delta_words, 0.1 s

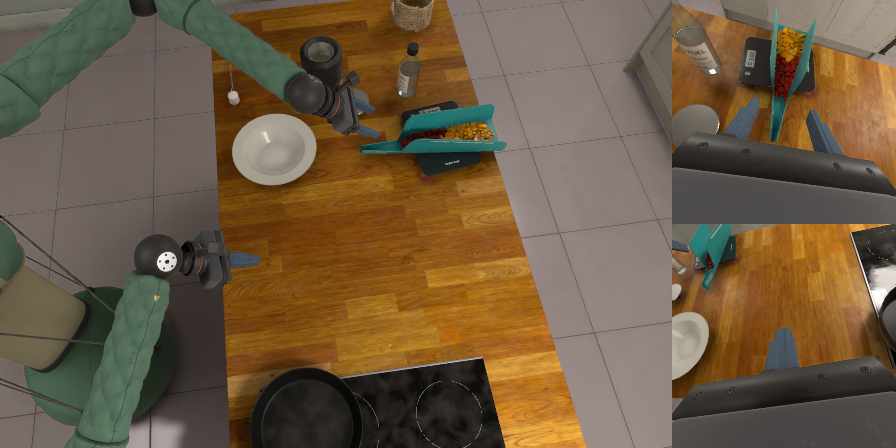R -199 1045 402, 74 64 21, 27 0 -96, 0. L 68 1082 788, 74 66 11, 15 0 -99, 66. Camera 1240, -2 91 42, 100 2 0

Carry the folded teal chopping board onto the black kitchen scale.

R right 0 L left 1 up 3
